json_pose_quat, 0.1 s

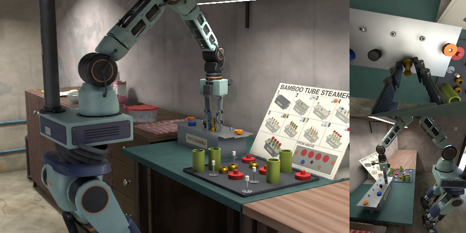R 540 59 897, 0 0 -100, 37 -93 0, 32. Base. Camera -650 -1540 1283, 53 83 -17, 84 -54 -1
{"arm": {"position": [0.540, 0.059, 0.897], "rotation": [0.000, -0.982, -0.189, 0.001], "gripper": 0.032}, "base": [0.000, 0.000, 0.000]}

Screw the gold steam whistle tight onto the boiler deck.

{"arm": {"rotation": [0.000, -0.964, -0.265, 0.001]}}
